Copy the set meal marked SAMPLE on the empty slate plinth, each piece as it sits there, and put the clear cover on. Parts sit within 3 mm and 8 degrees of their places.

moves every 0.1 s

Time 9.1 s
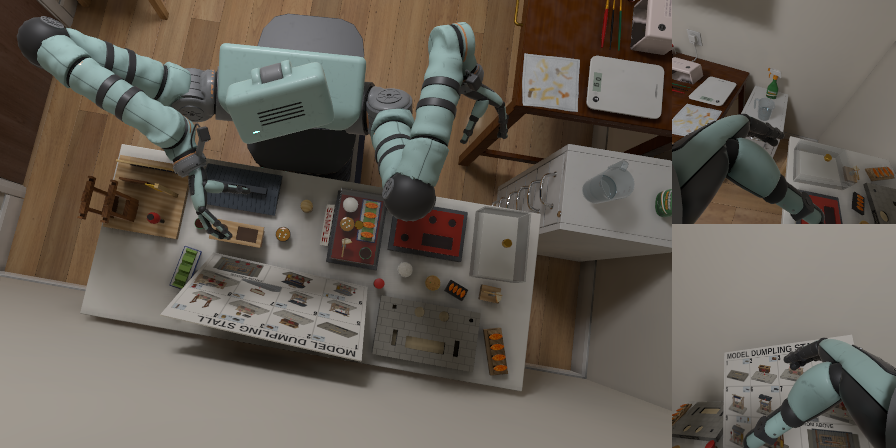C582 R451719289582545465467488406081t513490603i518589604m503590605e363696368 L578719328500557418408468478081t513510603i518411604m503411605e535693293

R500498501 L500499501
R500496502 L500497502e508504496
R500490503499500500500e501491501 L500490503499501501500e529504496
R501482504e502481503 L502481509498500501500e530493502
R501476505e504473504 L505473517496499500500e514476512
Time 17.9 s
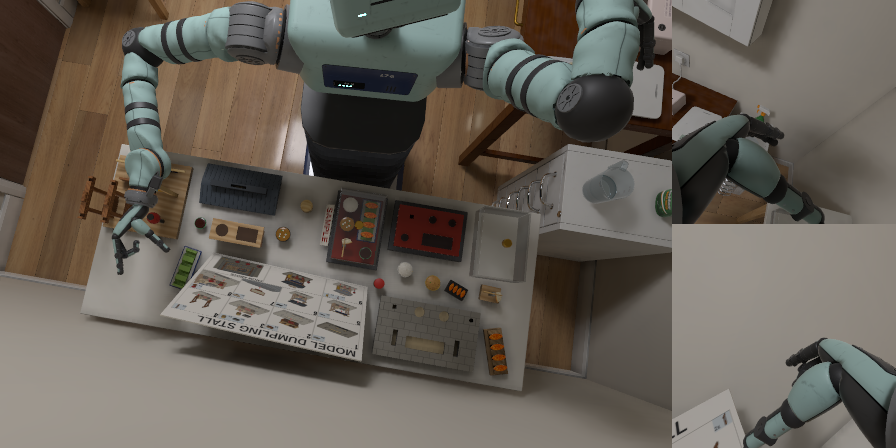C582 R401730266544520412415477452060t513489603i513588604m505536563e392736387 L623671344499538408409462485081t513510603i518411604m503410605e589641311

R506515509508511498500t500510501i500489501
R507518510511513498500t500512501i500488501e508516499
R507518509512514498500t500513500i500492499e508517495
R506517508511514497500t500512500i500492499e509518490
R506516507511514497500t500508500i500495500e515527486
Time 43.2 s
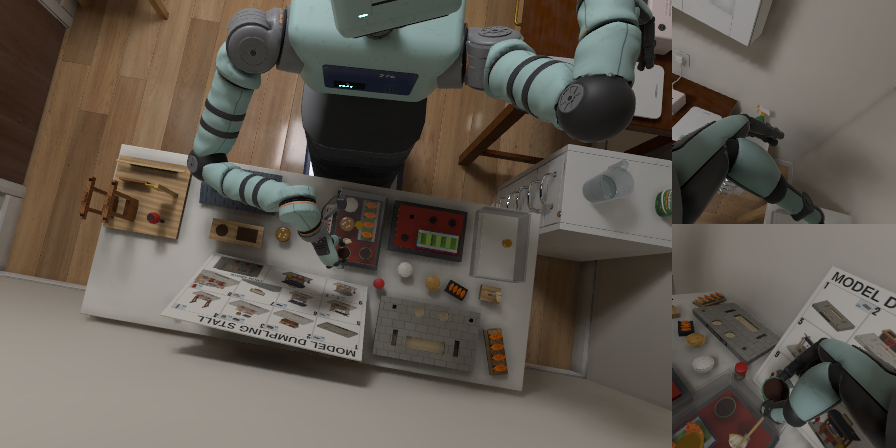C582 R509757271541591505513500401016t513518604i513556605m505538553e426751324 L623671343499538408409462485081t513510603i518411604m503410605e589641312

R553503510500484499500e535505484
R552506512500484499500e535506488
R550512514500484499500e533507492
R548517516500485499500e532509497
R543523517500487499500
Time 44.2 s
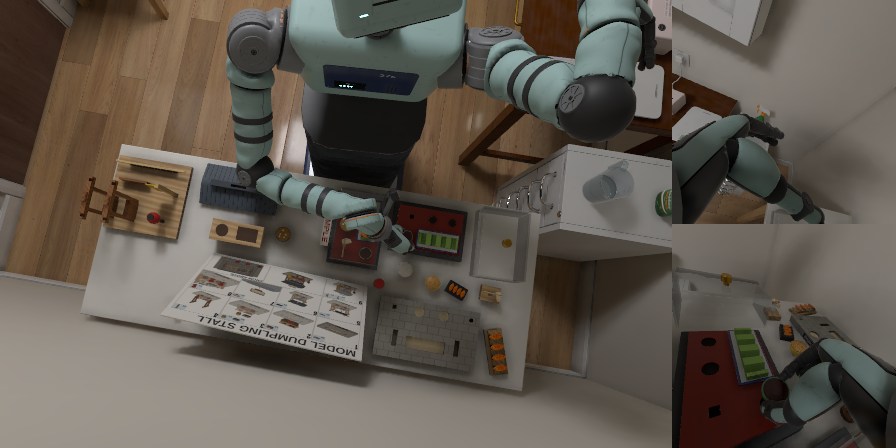C582 R547781282536591523554500416016t513518604i513556605m505538553e453759322 L623671343499538408409462485081t513510603i518411604m503410605e589641312

R500509502500498500500
hold
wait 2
R500499501
hold
R500500501
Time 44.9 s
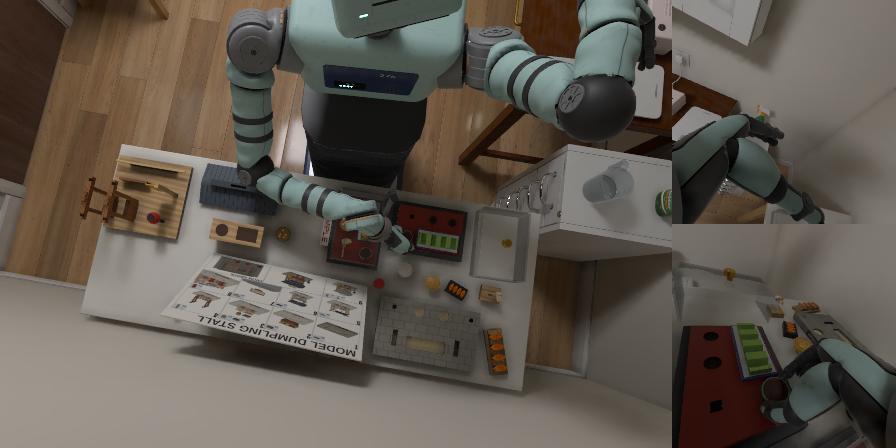C582 R547783282535591524555500417016t513518604i513556605m505538553e453760322 L623671343499538408409462485081t513510603i518411604m503410605e589641312

R499501500499500501500
R499502500
R499502501
R499502501
R499502501
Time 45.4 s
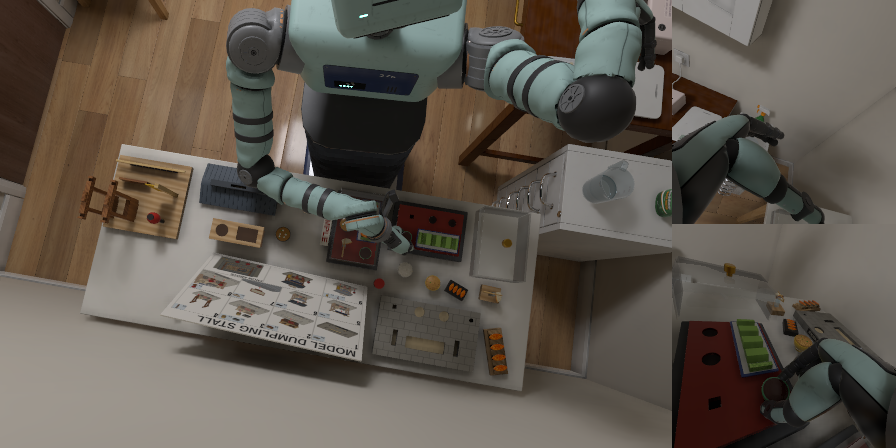C582 R547784282534591523555500417016t513518604i513556605m505538553e453760323 L623671343499538408409462485081t513510603i518411604m503410605e589641312

R500501501
R500501501
R499501501
R499500501
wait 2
Rt500505499i501495499
Rt500501500i500500501
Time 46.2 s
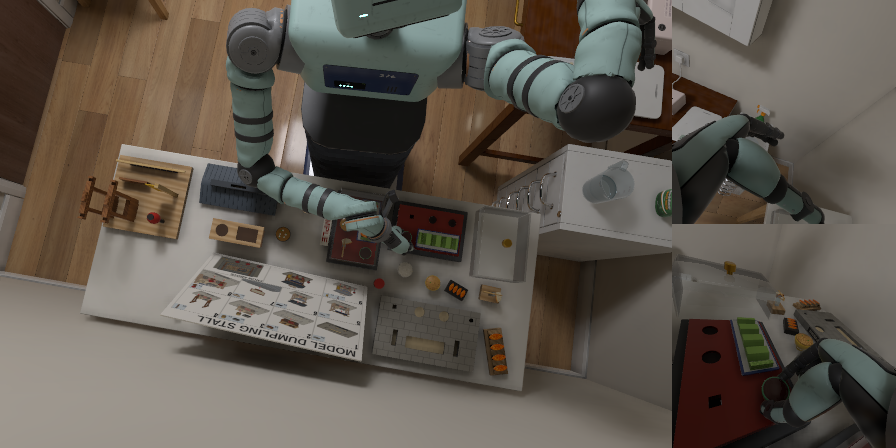C582 R547785282534591523555500417016t513518604i513556605m505538553e453761323 L623671343499538408409462485081t513510603i518411604m503410605e589641311

Rt500499500i500501500
Rt500498500i500502500
Rt500498500i500503500
Rt500497500i500504500
Rt500493500i500511500m500499503
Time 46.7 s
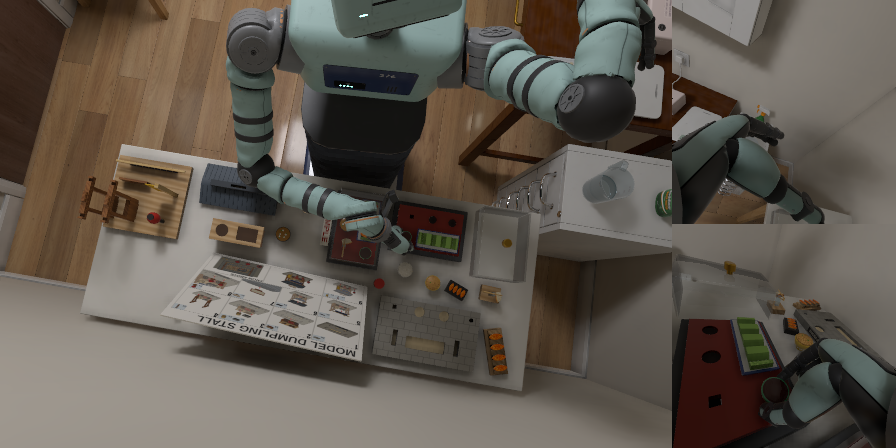C582 R547785282534591523555500417020t513515604i513558605m505538553e453761323 L623671343499538408409462485081t513510603i518411604m503410605e589641311

Rt500493500i500512500m500500505
Rt499493500i499512499m500500505
Rt499495500i499508499m500500505
R498494500t499496500m500500504
R496485499i500498500m500499504
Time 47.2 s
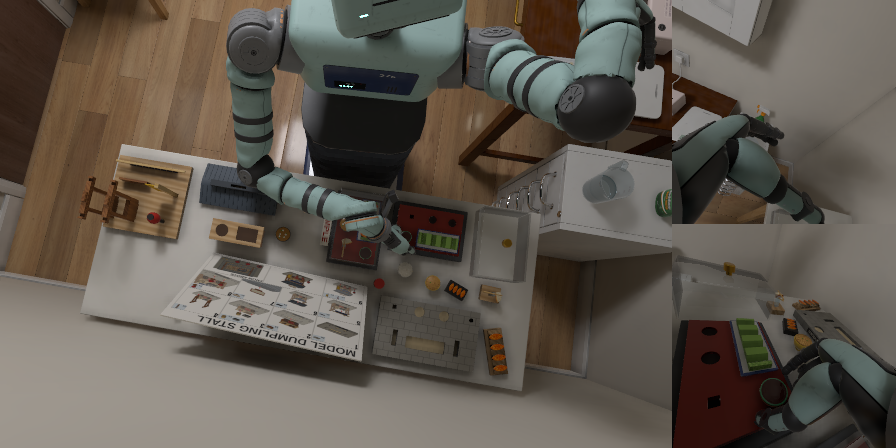C582 R546784282534591523555500417034t513508604i512571604m505537560e453760323 L623671343499538408409462485081t513510603i518411604m503410605e589641311

R493474497500501499500t499502500i500496501
R488465496500503499500t500505500i500495501
R480462495500506498500
R471461494500508497500
R462464494500509497500
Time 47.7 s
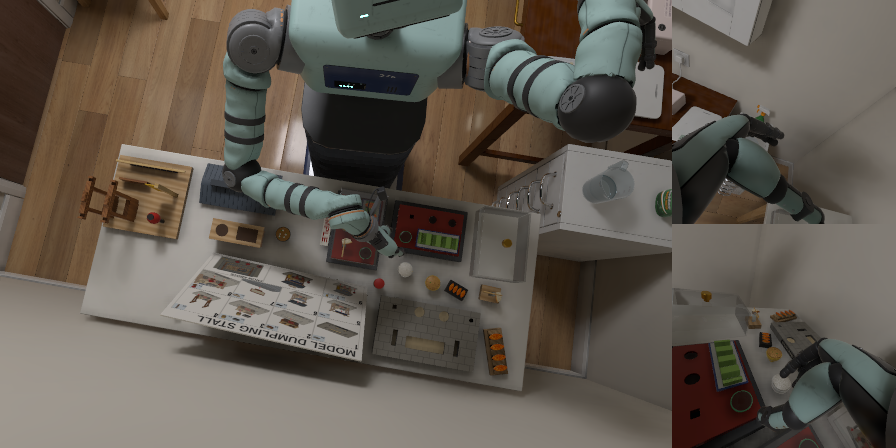C582 R536765279540590519546498411027t513512604i512566605m505536562e446755319 L623671343499538408409462485081t513510603i518411604m503410605e589641312

R456470494501510497500t500501500
R453475495501511496500
R451479497501511496500
R450482498501512496500e464496519
R448485499501513496500e465497523
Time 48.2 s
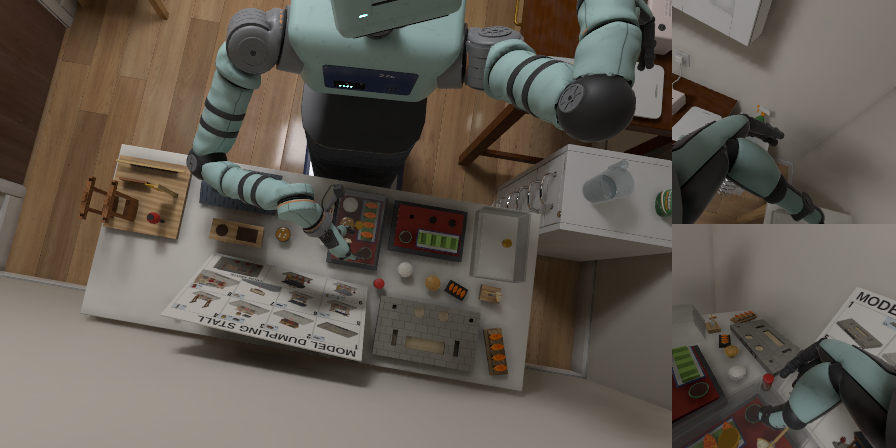C582 R509753276550586510526497403026t513512604i512566605m505536562e426751325 L623671343499538408409462485081t513510603i518411604m503410605e589641312

R448487501501513496500e464496527
R448488503500513496500e465494530
R448488505500513496500e466493533
R448489506501513496500e468492535
R448488507501513496500e471490537
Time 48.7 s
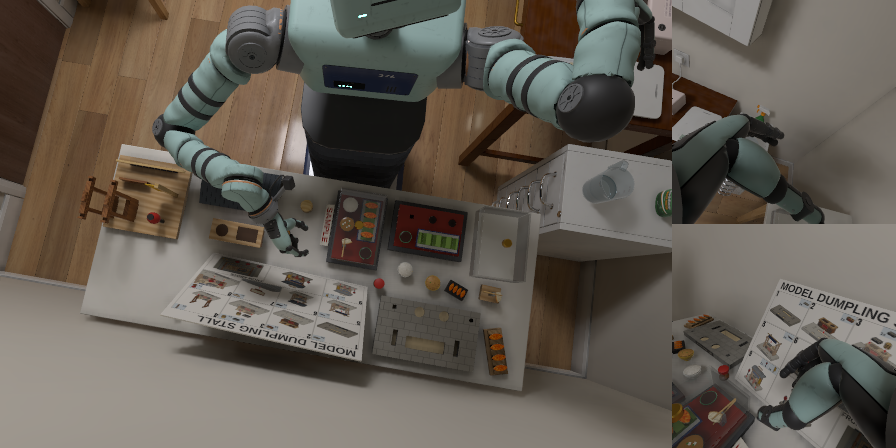C582 R481746278558581497501496400026t513512604i512566605m505536562e407748343 L623671343499538408409462485081t513510603i518411604m503410605e589641312

R448488508501513496500e473489540
R449488510501513496500e477488541
R450488511501513496500e480488542
R450487512500512497500e484488542
R450486514500511497500e487489542
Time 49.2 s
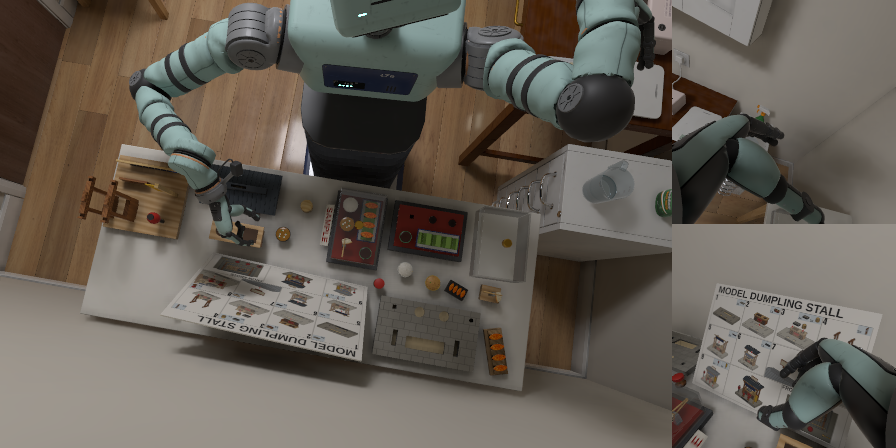C582 R453739283562577484477498403026t513512604i512566605m505536562e395742366 L623671344499538408409462485081t513510603i518411604m503410605e589641311

R454486518501510497500e491490541
R460486522501509497500e495492540
R467487523500507498500e499494536
R475491521500505499500e502498529
R484494514500504500500
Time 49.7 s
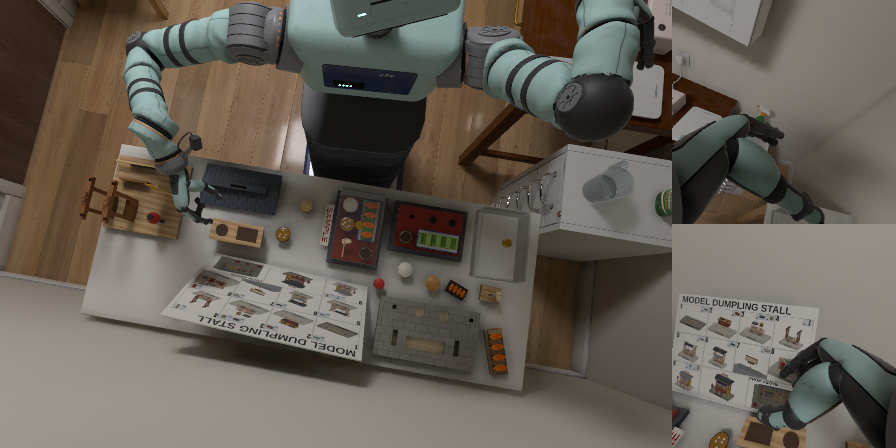C582 R435734293563574476465499406026t513512604i512566605m505536562e393738386 L623671344499538408409462485081t513510603i518411604m503410605e589641311

R493497506
R498499501501500500500
hold
hold
Lm500501500
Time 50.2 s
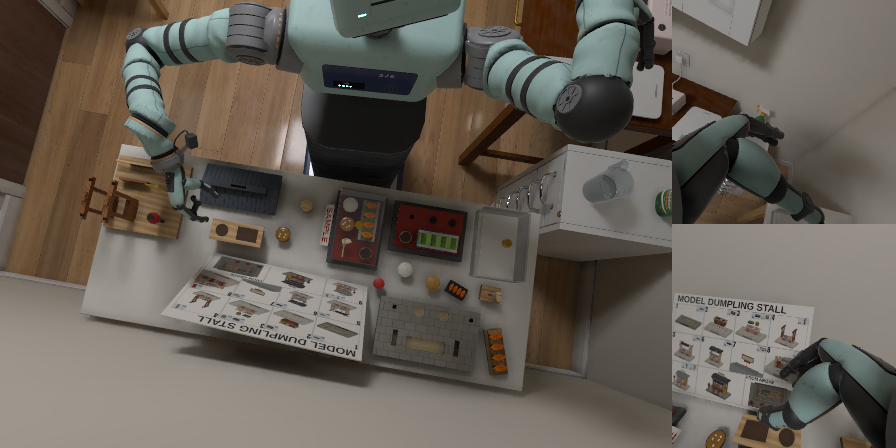C582 R433733294562574476464500407026t513512604i512566605m505536562e393738388 L623671343499538408409462485081t513510603i518411604m503411605e589641311

Li498500500m500513500
Li497500500m500540488
Li496500500m501547471
Li497500500m502537460
Li498500500m502516468
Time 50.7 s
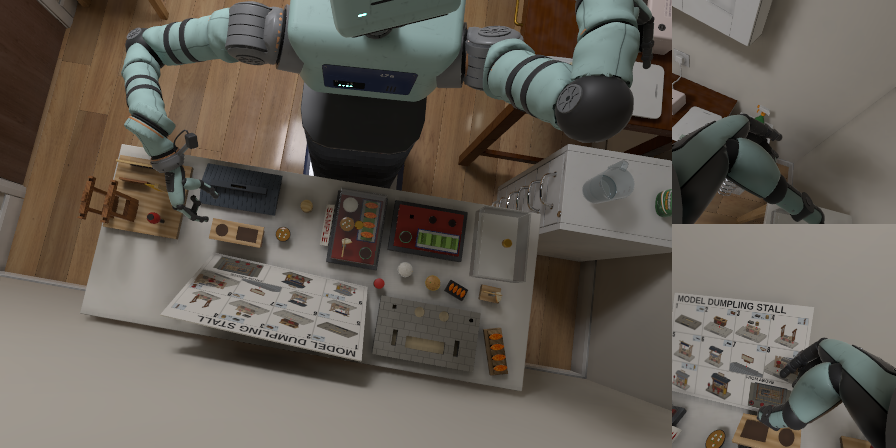C582 R433733294562574476464500407026t513512604i512566605m505536562e393738388 L623671343499538408409462485063t513510603i514411604m504459579e589641311

hold
hold
hold
L502501500507500503500t500495501i500505501
L502503498515500506500t500489501i500511501e500515484
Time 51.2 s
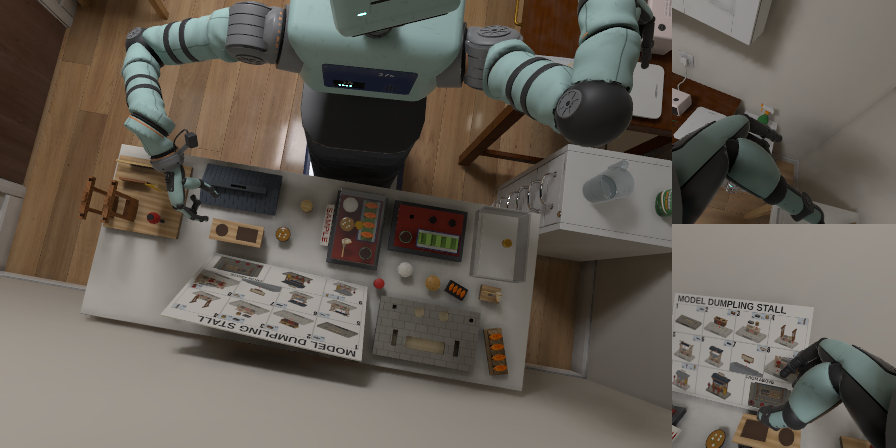C582 R433733294562574476464500407026t513512604i512566605m505536562e393738388 L623672343498545411410461482057t513508604i513414605m505463563e589642310

L503503497517499507500t500488501i500511501
L503502498516499507500t500487500i500512500e499516484
L502502500516499506500t500488500i500512500e497515486
R501498502 L502502501516498506500t500496500i500505500e498517485
L502502500516497507500t500485499i500515499m500500498e498518486
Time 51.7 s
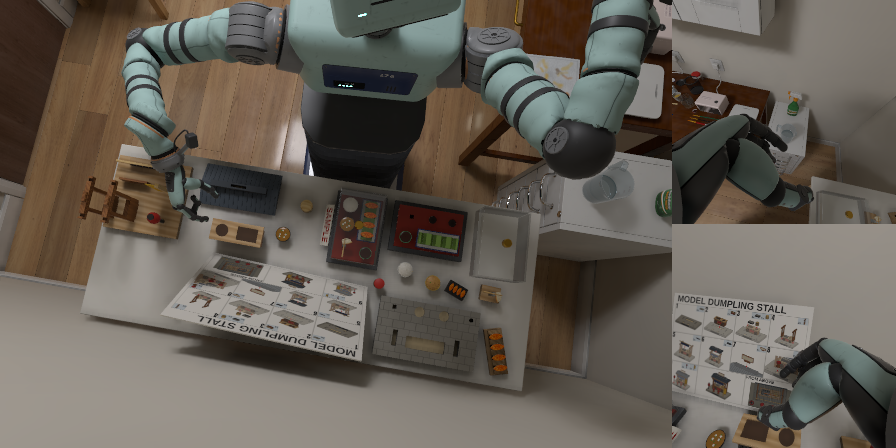C582 R433733294562574476464500407026t513512604i512566605m505536562e393738388 L624675343493570429416458466033t513492605i513430605m505463563e589652301

L502502499516497507500t500497500i500502500m500501500
L503501499516497507500t500489499i500511499m500501499e499518487
L503501500516497507500t500503500i500496500m500500501
L503500500516496507500
L503500500516496507500
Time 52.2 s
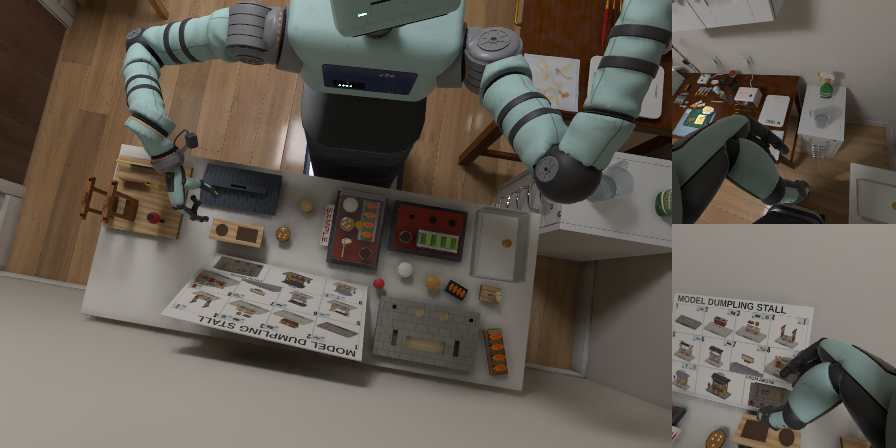C582 R433733294562574476464500407026t513512604i512566605m505536562e393738388 L624676343486588454425461448026t513487604i513434605m505463562e590662294

L503500500515496507500
L502500499515495506500
L502499499516494506500
L503498499516494507500
L503498499515494507500
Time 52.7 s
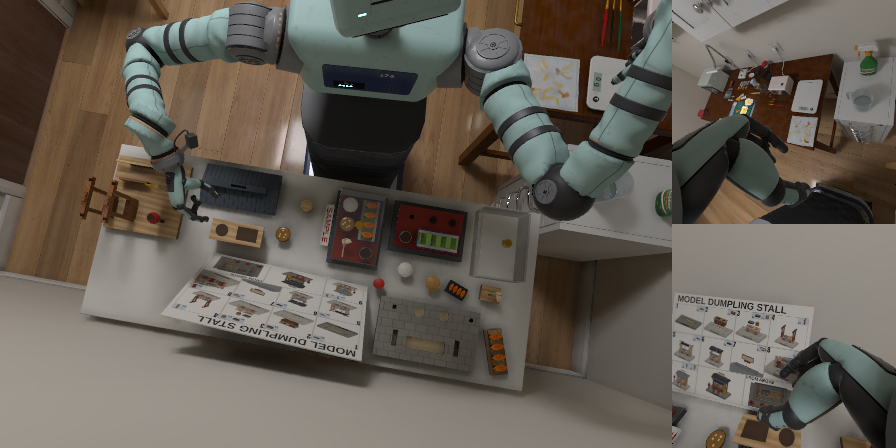C582 R433733294562574476464500407026t513512604i512566605m505536562e393738388 L625676342478595480436470430028t513488604i513433605m505463563e594675289

L502499499515494506500
L501499499515494506500
L499499499515494506500
L498498499515494506500
L498498499515494506500
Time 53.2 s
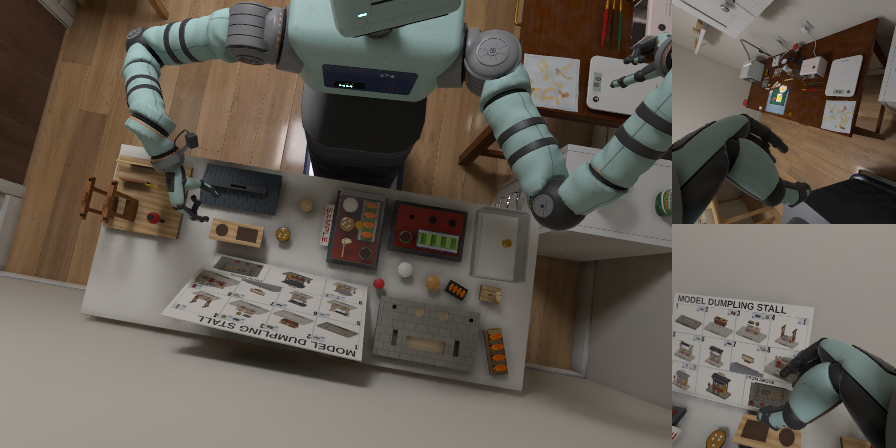C582 R433733294562574476464500407026t513512604i512566605m505536562e393738388 L624676342468594506447487416028t513488604i513433605m505463563e598687287

L499498498515493505500e502521497
L499498498515493505500
L498497497515493505500
L498497497515492505500
L499497496515492505500
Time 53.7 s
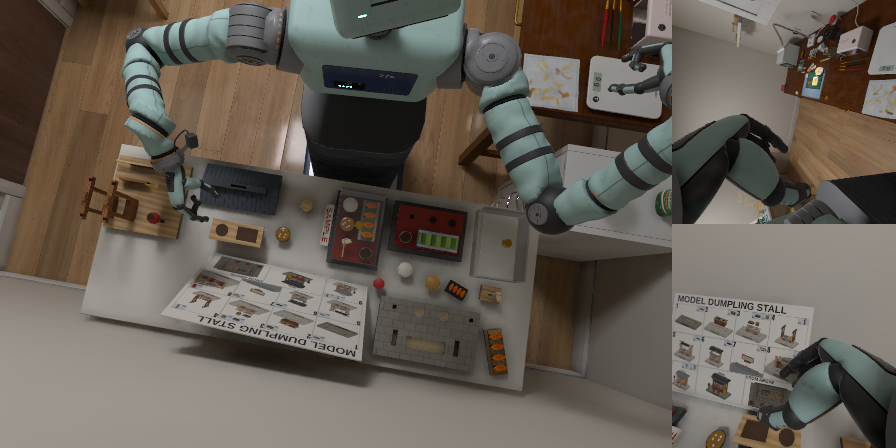C582 R433733294562574476464500407026t513512604i512566605m505536562e393738388 L623675341458587525459507409028t513488604i513433605m505463563e601699286

L500497495515492505500
L499498494515492505500
L499498494515491505500
L500498493514491505500
L500498492514491504500
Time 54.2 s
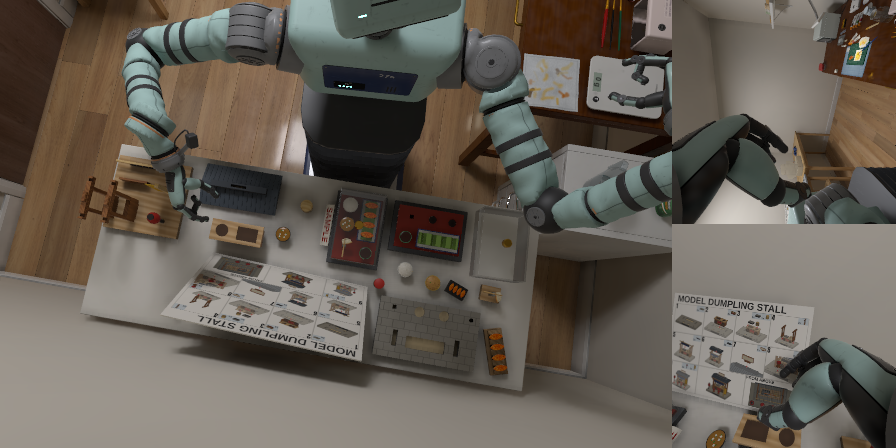C582 R433733294562574476464500407026t513512604i512566605m505536562e393738388 L622674337444571542473532409028t513488604i513433605m505463563e605711288

L498498492515491504500e503519504
L497498492515491504500
L496499491514491504500
L496499490513491505500e508522509
L496499489514491505500e508522511
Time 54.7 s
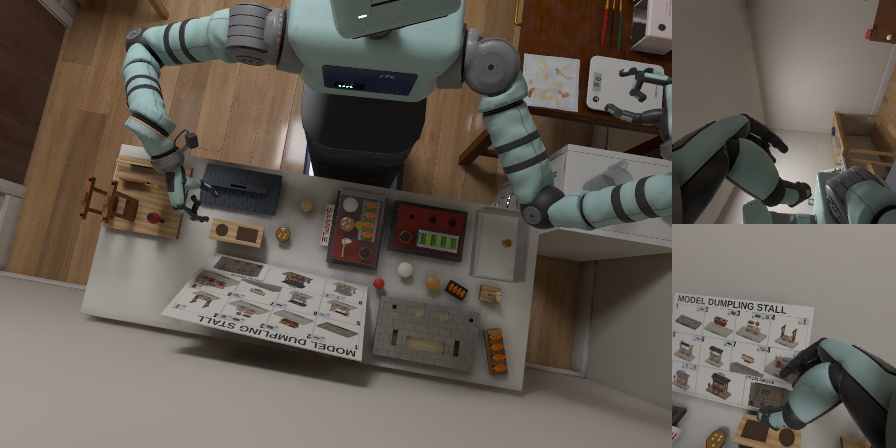C582 R433733294562574476464500407026t513512604i512566605m505536562e393738388 L619673331431553549485555418028t513488604i513433605m505463563e609722292

L496500489514490504500e506521510
L496501488514490503500e504520510
L496502487514490503500e504520510
L497502486514489503500e505519511
L498504485514489503500
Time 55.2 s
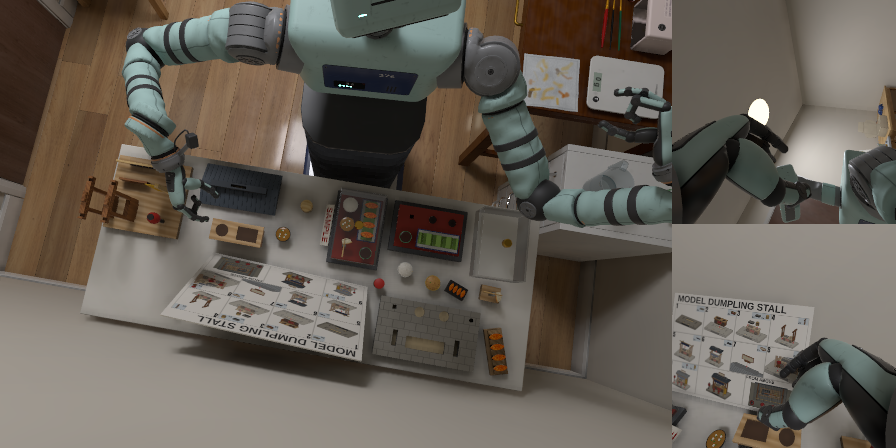C582 R433733294562574476464500407026t513512604i512566605m505536562e393738388 L617673324420537547494574433028t513488604i513433605m505463563e612733298

L499505485514489503500
L499505485513489503500
L498506484513489503500
L496507483513488503500
L495508483513488503500e499518513
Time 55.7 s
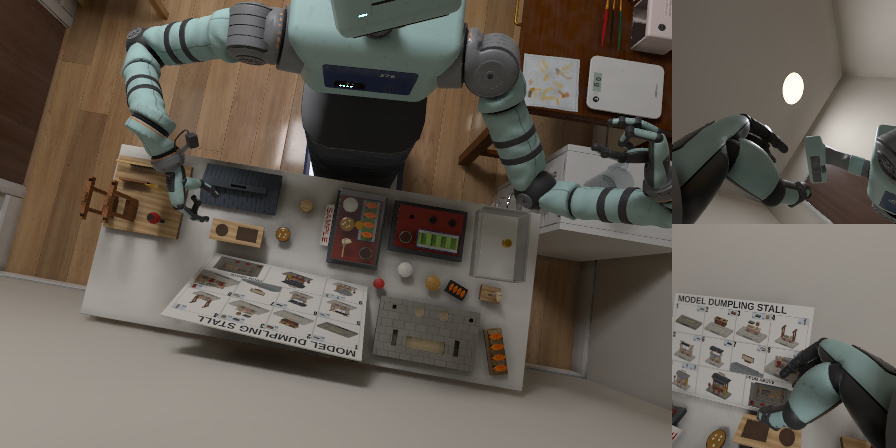C582 R433733294562575476464500407026t513512604i512566605m505536562e393738388 L615677312408519535502590457028t513488604i513433605m505463563e615744306

L495508484512489503500e497517511
L496505490507493502500
hold
L500498501500499500500
hold
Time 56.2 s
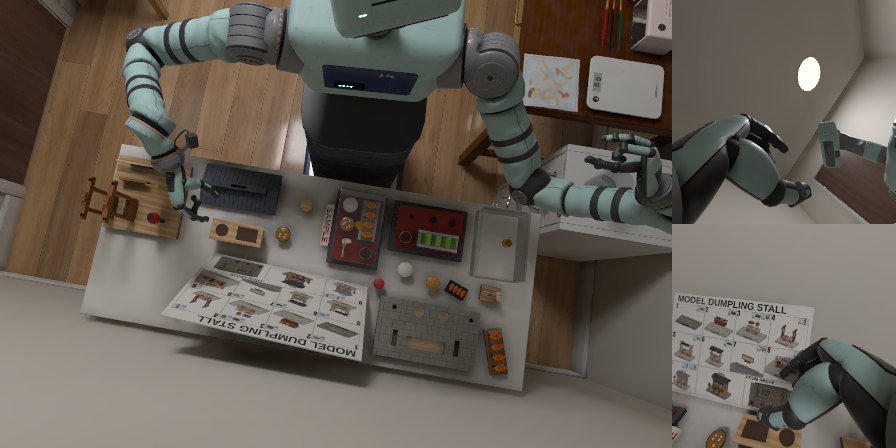C582 R433733294562575476464500407026t513512604i512566605m505536562e393738388 L613679308405514529503594465028t513488604i513433605m505463563e614748309

hold
Le517504517
Le534505534
Le539501540
Le539494541
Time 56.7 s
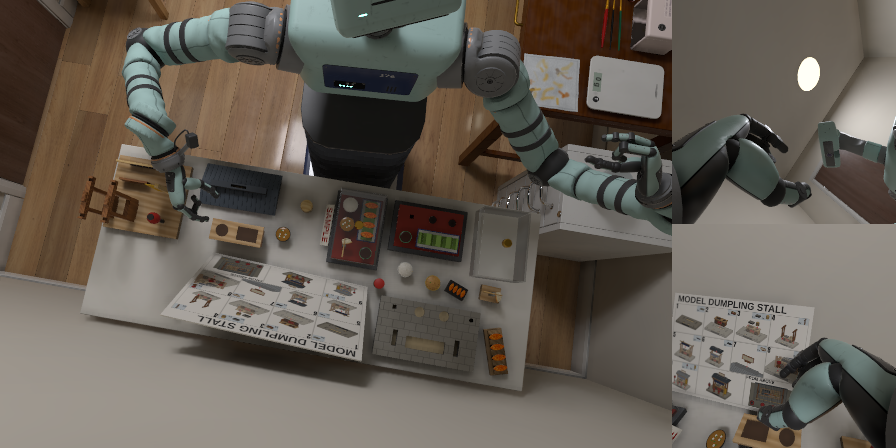C582 R434733294562574476464500407026t513512604i512566605m505536562e393738388 L613679308405514529503594465028t513489604i513433605m505463563e626749321

Le538487540
L499501497503498500500e530488535
L497507489508493501500e515498526
L497511483511489502500
L498514481513488502500
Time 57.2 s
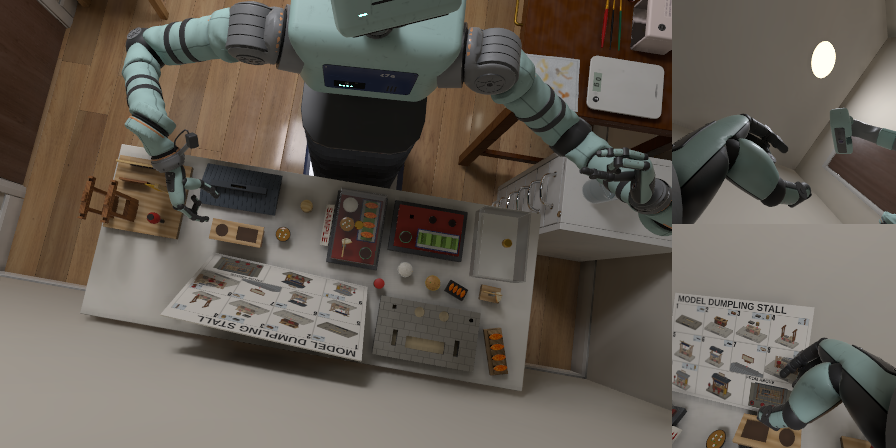C582 R433733294562575476464500407026t513512604i512566605m505536562e393738388 L612683302402509519505597478028t513489604i513433605m505463563e638747337

L498516482513487502500
L499516483513487502500
L498517482512487502500
L495518481512487503500
L494518481512486503500
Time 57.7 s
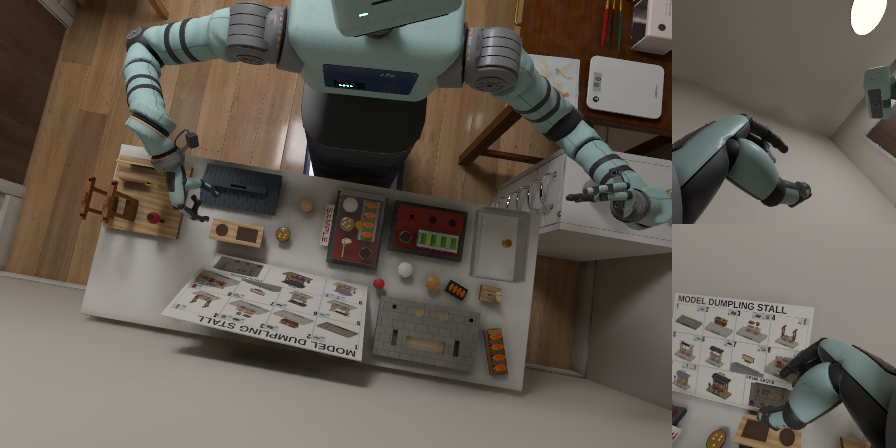C582 R434733294562575476464500407026t513512604i512566605m505536562e393738388 L610693290400502496502600503028t513489604i513433605m505463563e637753348

L495519482511486503500
L496520483511487503500e491513516
L498521484512487502500e491512517
L498522485512486502500
L496521485511486503500
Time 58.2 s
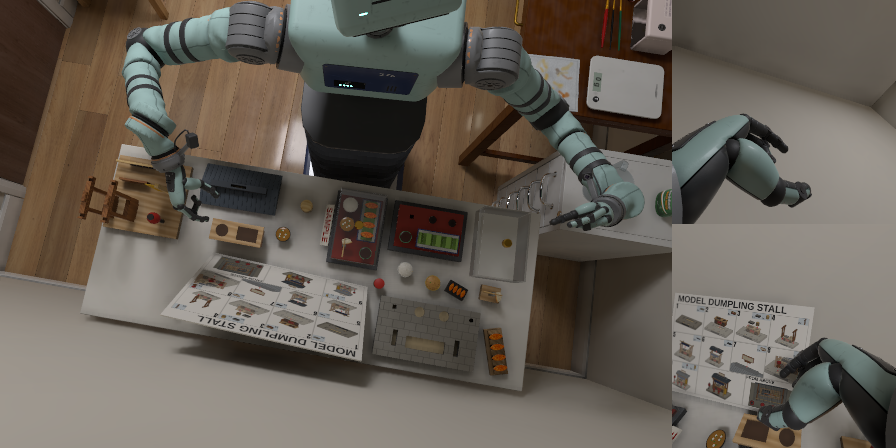C582 R434733294562575476464500407026t513512604i512566605m505536562e393738388 L608705280404500471493597525028t513489604i513433605m505463563e633759357

L495520485510486504500
L494520486510486504500
L495520487511487504500
L496521489511487505500
L496520490511486505500
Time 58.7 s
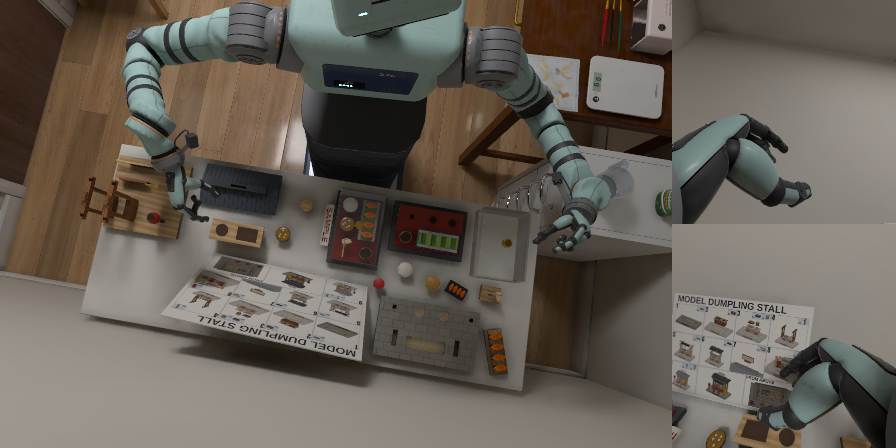C582 R433733294562575476464500407026t513512604i512566605m505536562e393738388 L606717271415501448476589540028t513489604i513433605m505463563e627765366

L495518490510486505500
L494516491510487506500
L494515491510487506500
L494515492511487506500
L494515494511487507500
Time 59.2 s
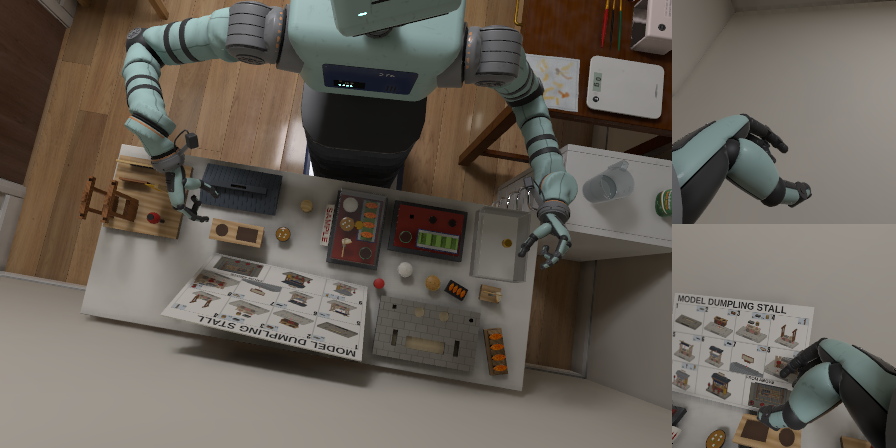C582 R433733294562575476464500407026t513512604i512566605m505536562e393738388 L603727265430504429455575548028t513489604i513433605m505463563e622767374

L495514495511487507500
L495513494510488507500
L495512493510488507500
L494512494511488507500
L494512495512488508500
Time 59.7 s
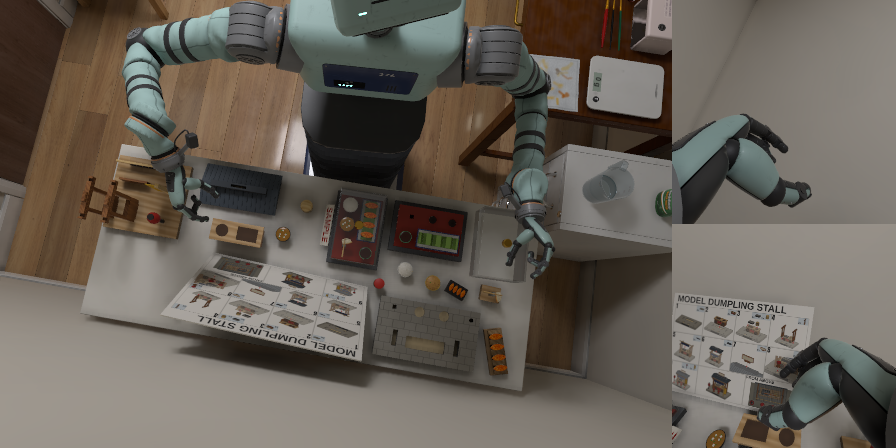C582 R433733294562575476464500407026t513512604i512566605m505536562e393738388 L600735261447511416434557549028t513489604i513433605m505463563e626764377

L496511494512488508500
L496511493512489508500
L495512493512489508500e497506483
L496512491512489507500e491509480
L498512489512488507500e485513478
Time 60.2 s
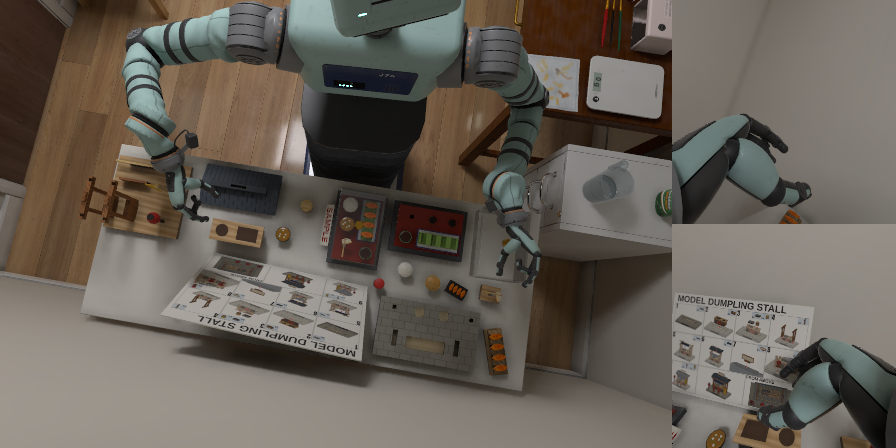C582 R433733294562575476464500407026t513512604i512566605m505536562e393738388 L598743255463524410417535543028t513489604i513433605m505463563e625766369

L499512487511488507500e480514475
L500513486511489507500
L501514484512488507500
L503515482512487507500
L504516480511487506500
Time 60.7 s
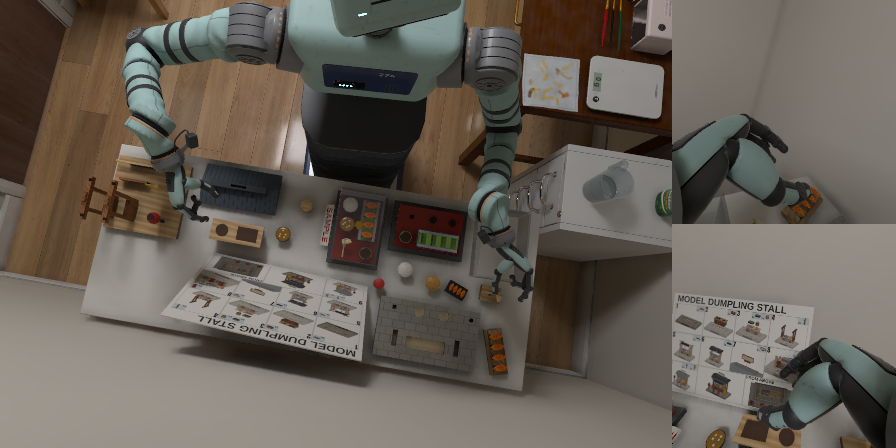C582 R433733294562575476464500407026t513512604i512566605m505536562e393738388 L599752246480540411405515528028t513489604i513433605m505463563e611774354

L505518479511487505500e471506468
L506519478511487505500e472503468
L506521477511487505500e471500468
L506524478512487504500e472497468
L507526478512486503500e475495469
